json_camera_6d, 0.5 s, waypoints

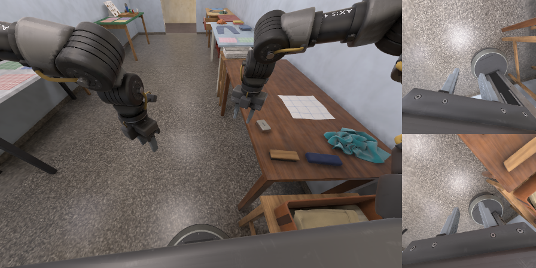R 168 -67 549, -1 66 75, 85 41 -35, 44. L -179 35 460, 0 66 75, 84 40 -35, 45. Base. Head -6 49. Camera 712, 0 -66 -75
{"right": {"position": [0.168, -0.067, 0.549], "rotation": [0.534, -0.635, 0.558, 0.845, 0.406, -0.347], "gripper": 0.044}, "left": {"position": [-0.179, 0.035, 0.460], "rotation": [0.536, -0.636, 0.555, 0.844, 0.404, -0.353], "gripper": 0.045}, "base": [0.000, 0.000, 0.000], "head": [-0.100, 0.851]}

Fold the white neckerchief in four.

{"right": {"position": [0.168, -0.068, 0.550], "rotation": [0.534, -0.635, 0.558, 0.845, 0.406, -0.347], "gripper": 0.044}, "left": {"position": [-0.179, 0.036, 0.460], "rotation": [0.537, -0.635, 0.555, 0.843, 0.403, -0.355], "gripper": 0.045}, "base": [0.038, 0.000, -0.005], "head": [-0.099, 0.851]}
